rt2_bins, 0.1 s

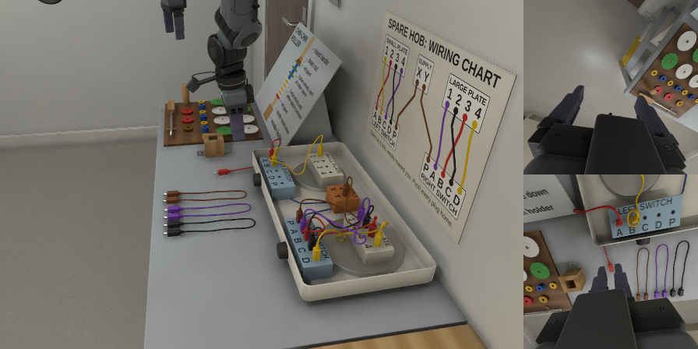R 147 -376 120, 9 -2 -100, -30 -95 -1, 17. L 214 238 215, 0 0 -100, 0 -100 0, 94. Base. Camera -260 -1206 589, 42 73 -54, 87 -49 1

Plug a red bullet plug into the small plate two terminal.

0 125 131 120 134 149 129 210 128 128 128 128 128 128 0 128 128 128
